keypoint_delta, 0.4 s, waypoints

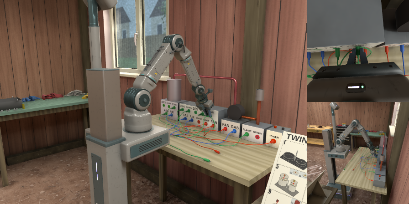R 371 409 1579, 39 86 32, 64 -1 -77, 12. Base. Camera 522, 0 19 98, 100 2 0

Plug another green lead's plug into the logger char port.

R499500499492500508505500493 B500500500
